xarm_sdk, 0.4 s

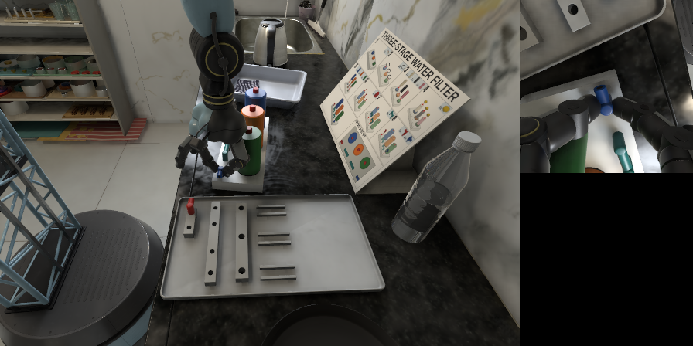R 589 -113 57, -4 3 -100, -87 49 5, 8, tips 0 -17 175, 30 95 176, 0 14 178, -30 95 176. Base. Camera 618 -618 516, 9 72 -69, 99 -10 3
arm.set_servo_cartesian([589.5, -113.2, 56.8, 177.3, 0.2, -119.4])
arm.set_gripper_position(46)
arm.move_thumb(0.0, -17.1, 174.6)
arm.move_index(30.3, 94.5, 176.5)
arm.move_middle(0.0, 14.4, 177.8)
arm.move_ring(-30.3, 95.1, 176.0)
base.move(0.0, 0.0, 0.0)

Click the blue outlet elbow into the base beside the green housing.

arm.set_servo_cartesian([589.3, -113.2, 62.5, 177.2, 0.2, -119.4])
arm.set_gripper_position(0)
arm.move_thumb(0.0, -13.9, 173.9)
arm.move_index(30.3, 93.8, 176.4)
arm.move_middle(0.0, 5.5, 175.0)
arm.move_ring(-30.3, 94.2, 176.9)
